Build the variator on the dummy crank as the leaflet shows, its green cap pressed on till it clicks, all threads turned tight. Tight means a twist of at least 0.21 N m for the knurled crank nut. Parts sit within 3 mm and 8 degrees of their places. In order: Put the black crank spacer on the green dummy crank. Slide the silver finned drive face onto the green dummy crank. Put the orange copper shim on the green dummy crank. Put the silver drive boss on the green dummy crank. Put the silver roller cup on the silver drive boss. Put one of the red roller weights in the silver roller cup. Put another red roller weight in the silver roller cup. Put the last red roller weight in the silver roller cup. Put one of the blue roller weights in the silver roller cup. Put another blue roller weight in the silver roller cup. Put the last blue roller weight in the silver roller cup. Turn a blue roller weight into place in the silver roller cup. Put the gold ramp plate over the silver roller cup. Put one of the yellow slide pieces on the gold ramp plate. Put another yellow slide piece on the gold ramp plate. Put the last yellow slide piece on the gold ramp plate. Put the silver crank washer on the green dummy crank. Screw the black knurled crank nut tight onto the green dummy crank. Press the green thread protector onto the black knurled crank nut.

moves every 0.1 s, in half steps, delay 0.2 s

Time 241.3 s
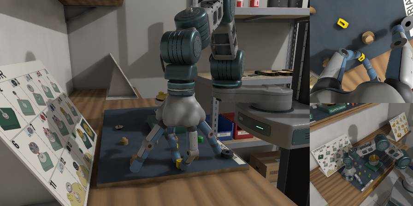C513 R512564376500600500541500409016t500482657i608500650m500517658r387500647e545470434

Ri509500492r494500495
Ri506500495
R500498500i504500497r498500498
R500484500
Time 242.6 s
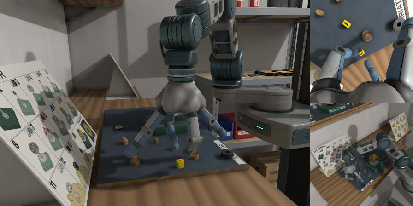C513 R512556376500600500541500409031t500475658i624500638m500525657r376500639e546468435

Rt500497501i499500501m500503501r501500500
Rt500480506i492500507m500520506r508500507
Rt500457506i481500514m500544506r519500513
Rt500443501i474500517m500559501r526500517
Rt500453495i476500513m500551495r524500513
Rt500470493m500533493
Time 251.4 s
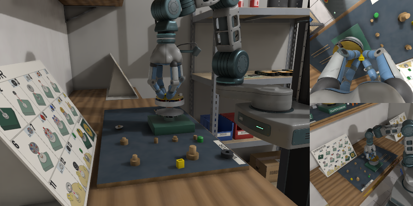C513 R507535437500600500411500455017t500483658i518500658m500518657r482500657e562452480

hold
Rm500499500
Rt500499500m500499500
Rm500500501
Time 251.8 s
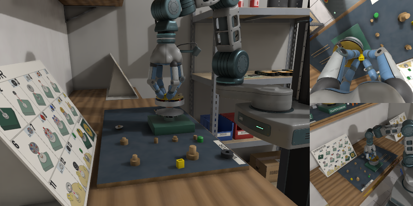C513 R507535437500600500411500455020t500481657i519500658m500520657r480500657e562452480

Rm500501500
hold
R500492500t500496500i504500500m500504500r496500500
R500478500
R501464490
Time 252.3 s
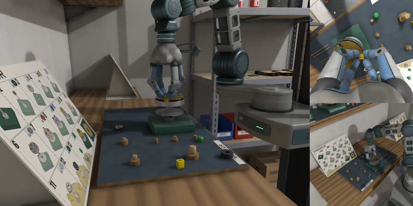C513 R507535437500600500411500455021t500480657i519500658m500520657r480500657e562452480

R503454473500496500500
R504472447500488500500
R507512420500478500500
R509544403500470500500
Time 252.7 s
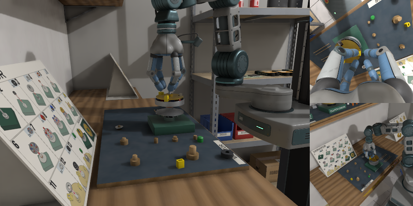C513 R507527433500600500412500453028t500476658i523500658m500523658r477500657e562452480

R509552398500464500500
R509550398500460500500e465526430
R510552400500456500500
R510552400498456501500
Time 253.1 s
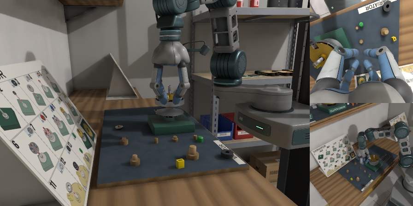C513 R509536413500600500425500434028t500476658i523500658m500523658r477500657e556454468

R509552398498458501500
R507550404498462501500
R507548411498468501500
R506542425498478501500
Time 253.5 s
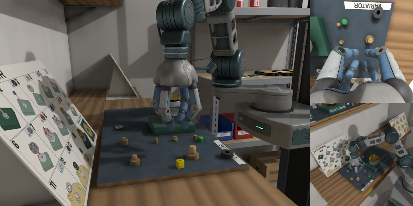C513 R511547391500600501450501414028t500476658i523500658m500523658r477500657e549460451

R505536444498486501500
R503528469498492501500
R502520487
R500510496
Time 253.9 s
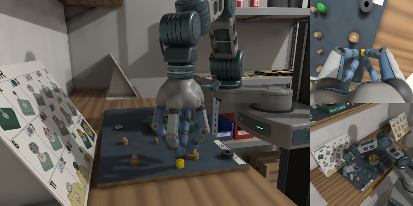C513 R512556377500600500463500407028t500476658i523500658m500523658r477500657e546466437

hold
hold
hold
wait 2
R501514502500502500500
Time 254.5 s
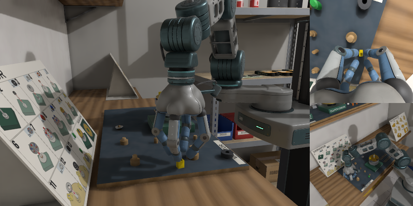C513 R512558376500600500464500407028t500476658i523500658m500523658r477500657e546468435

R499526503
R499530503502502499500
R501524502
hold
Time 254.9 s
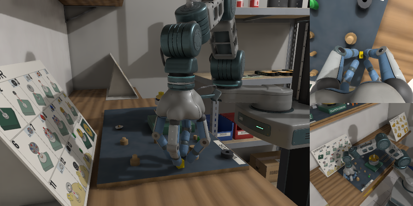C513 R512561376500600500463500407028t500476658i523500658m500523658r477500657e545468434

R500504500
hold
hold
Rt500505500i495500500m500494500r505500500
hold
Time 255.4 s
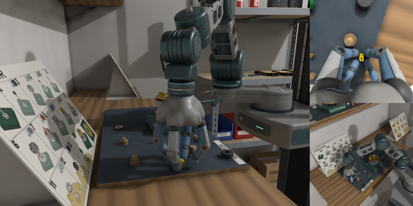C513 R512564376500600501463501407028t500476658i523500658m500523658r477500657e545469433

Rt500505500i495500500m500494500
Rt500505500i495500500m500494500r505500500
Rt500505500i495500500m500494500r505500500
Rt500500499i499500499m500499499r502500500
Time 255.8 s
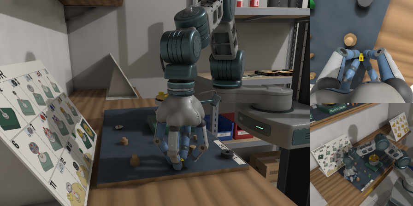C513 R512564376500600501463501407018t500481658i519500658m500518658r481500657e545469433

Rt500503498i494500497m500493497r504500498
Rt500505497i492500496m500492495r506500496
Ri493500497
hold
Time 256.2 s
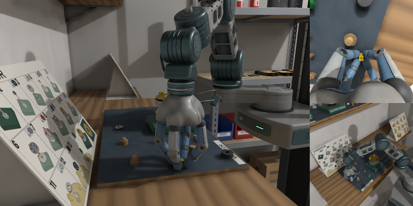C513 R512564376500600501463500407017t500482658i518500658m500517658r482500658e545469433

R500498500
R500484500t500504498r505500498
R501468506
R503450530498502501500
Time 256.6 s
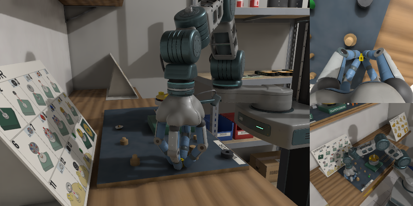C513 R512563376500600501463501407016t500482657i517500658m500517658r482500657e545469433

R507438556500504500500
R509436580500506500500
R510440591502506499500
R509440596502506499500
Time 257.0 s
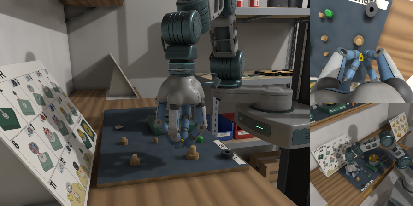C513 R513552384499600500461500408016t500482657i517500658m500517658r482500657e547464441

R509440596501508497500
R510440595501508497500
R511440597502508499500
R510444598502508499500
